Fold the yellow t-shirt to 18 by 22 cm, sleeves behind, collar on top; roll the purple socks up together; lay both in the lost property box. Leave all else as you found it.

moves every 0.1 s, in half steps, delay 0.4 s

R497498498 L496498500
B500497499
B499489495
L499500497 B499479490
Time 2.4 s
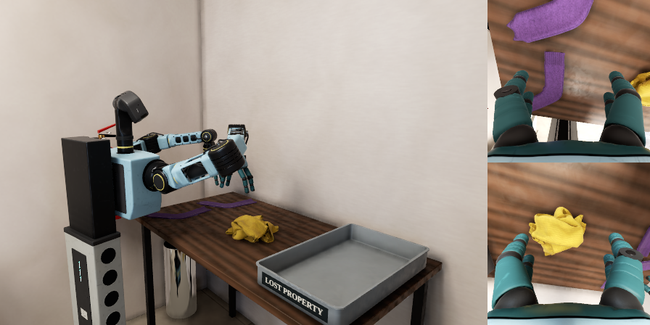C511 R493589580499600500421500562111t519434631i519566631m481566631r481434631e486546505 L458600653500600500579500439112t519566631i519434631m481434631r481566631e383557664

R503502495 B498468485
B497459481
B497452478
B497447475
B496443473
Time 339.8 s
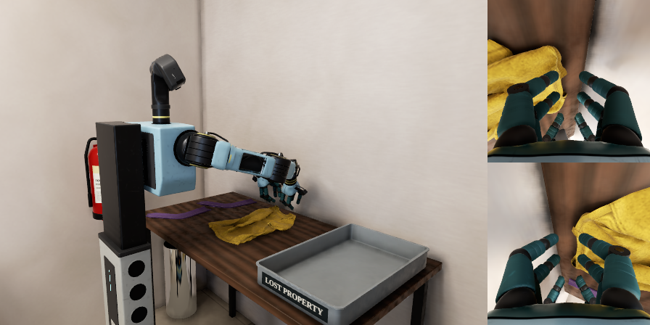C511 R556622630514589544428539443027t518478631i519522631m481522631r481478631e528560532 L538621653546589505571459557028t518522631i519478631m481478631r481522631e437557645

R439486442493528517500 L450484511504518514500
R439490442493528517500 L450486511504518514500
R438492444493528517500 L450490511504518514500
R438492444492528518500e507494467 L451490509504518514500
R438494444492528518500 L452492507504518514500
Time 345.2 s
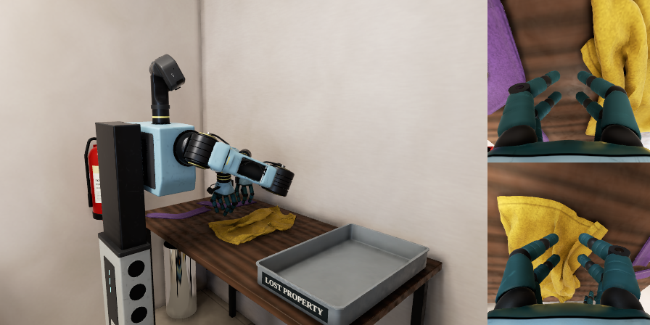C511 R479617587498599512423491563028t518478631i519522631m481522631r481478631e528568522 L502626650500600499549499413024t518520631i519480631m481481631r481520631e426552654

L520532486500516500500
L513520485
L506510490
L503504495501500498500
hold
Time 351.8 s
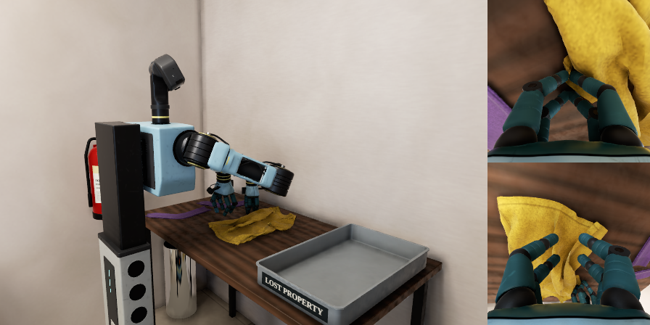C511 R479617587498599512423491563028t518478631i519522631m481522631r481478631e528568522 L510638648499600499526499403000t518507630i519494632m481495633r481505633e437560643

L465476529498492487500
L463478532497490489500
L465482533496490491500
L465482533496490491500
L463484532498490492500
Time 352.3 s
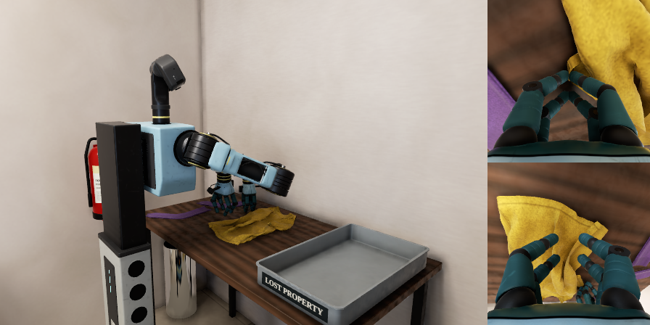C511 R479617587498599512423491563028t518478631i519522631m481522631r481478631e528568522 L506636652504600499528498404000t518507630i519493632m481495633r481505633e432558649

L461484533498490492500
L461486533497492494500
L462488531495492493500
L463490532495492493500
L462490531498492492500
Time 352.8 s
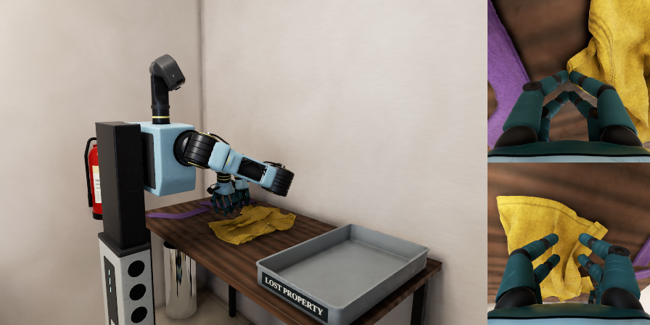C511 R479617587498599512423491563028t518478631i519522631m481522631r481478631e528568522 L499632659512599497535493407000t518507630i519493632m481495633r481505633e420556657

L461492533498492492500
L462494531498492492500
L467496525497492494500
L477498517
L486498508
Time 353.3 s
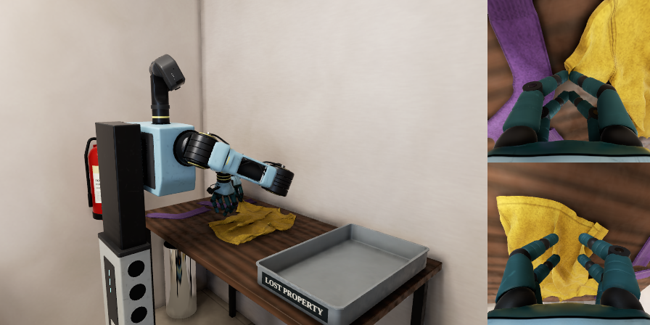C511 R479617587498599512423491563028t518478631i519522631m481522631r481478631e528568522 L491630666518598496540489409000t518507630i519494632m481495633r481505633e408555661

hold
hold
hold
hold
hold
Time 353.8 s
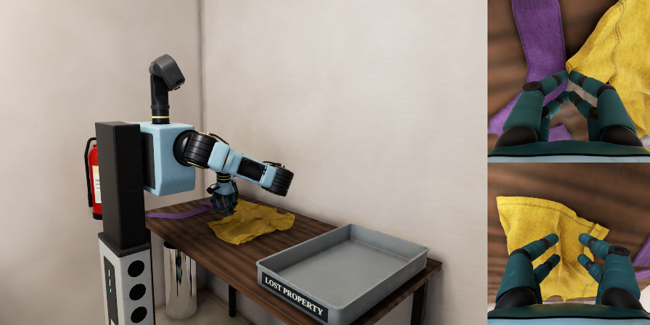C511 R479617587498599512423491563028t518478631i519522631m481522631r481478631e528568522 L485630671522597495544486411000t518507630i519494632m481495633r481505633e400555663

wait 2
R491506504497502501500t500503500i500498500m500497500r500502500
R482514511494506503500t500503499i500495499m500495499r500505499
R470526520488510505500t500502500i500498500m500498500r500502500
R461532528484512507500t500504499i500494499m500495499r500506499
R456536533483514509500t500499500i500500501m500500501r500501500
R455538534483514509500t500500501r500499500
R456540533484514507500m500502501
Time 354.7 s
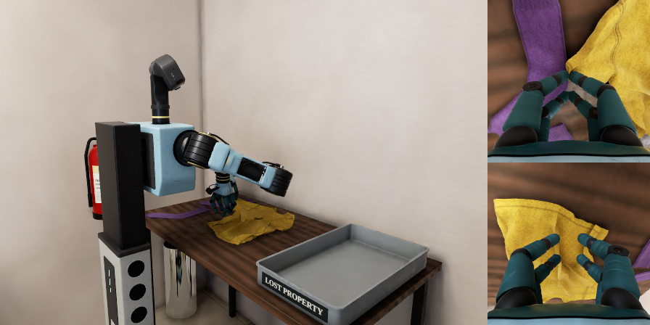C511 R477619589498600509424492565023t518480631i519520631m481519631r481480631e527569524 L485629671522598495544486411000t518507630i519494632m481495633r481505633e400554663

R457538531484514507500
R465530526487512506500i500501500
R474522517491510504500
R486512508
R493504501499502502500
